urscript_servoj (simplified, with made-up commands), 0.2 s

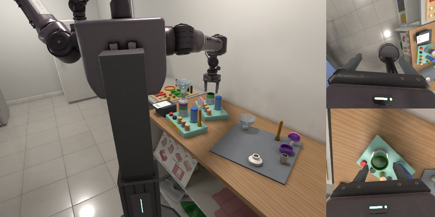R joints 72 51 -84 39 -76 -1 121, 533 -531 140, 0 0 -100, -70 -72 0, 72. L joints -29 146 44 95 -84 46 133, 483 251 507, 0 0 -100, 0 -100 0, 110. Torso joints 898. Base. Camera -730 -56 662, 89 -9 -44, -12 -99 -5
right: servoj([1.2505, 0.8988, -1.4680, 0.6771, -1.3182, -0.0114, 2.1069])
right: rq_move(88)
left: servoj([-0.5133, 2.5465, 0.7765, 1.6551, -1.4658, 0.7992, 2.3234])
left: rq_move(0)
set_torso([0.898])
set_base([0.000, 0.000, 0.0000])

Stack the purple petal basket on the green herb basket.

right: servoj([1.2140, 1.1000, -1.4049, 0.9823, -1.3508, -0.0503, 2.1994])
left: servoj([-0.5109, 2.5447, 0.7775, 1.6585, -1.4667, 0.7987, 2.3251])
set_base([0.000, 0.000, -0.0004])
